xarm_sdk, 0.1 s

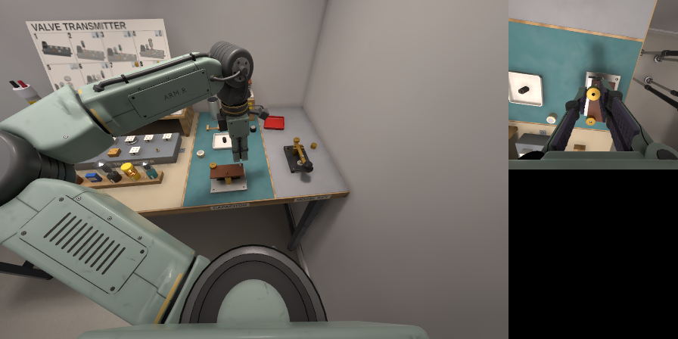R 613 41 113, 1 0 -100, -97 -23 -1, 21. Base. Camera 233 -1 483, 64 -1 -76, -1 -100 0
arm.set_servo_cartesian([613.3, 40.8, 113.3, -179.6, -0.3, -76.9])
arm.set_gripper_position(146)
base.move(0.0, 0.0, 0.0)

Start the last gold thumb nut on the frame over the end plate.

arm.set_servo_cartesian([608.3, 42.8, 104.3, -180.1, -0.1, -71.4])
arm.set_gripper_position(0)
base.move(-0.1, 0.1, 0.0)
